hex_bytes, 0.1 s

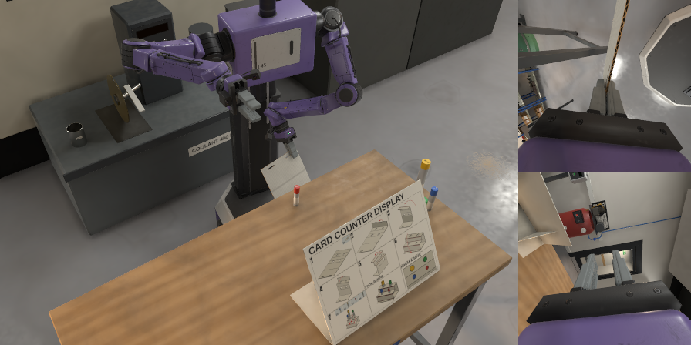R -25 789 1053, 53 0 -85, -1 -100 0, 30. L 129 1447 1615, 40 82 -41, -49 57 66, 6. Base. Camera 2127, -1 69 72, 100 2 0

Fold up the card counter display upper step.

800800800800800800AEB800800800800800800FFF6F38037AA
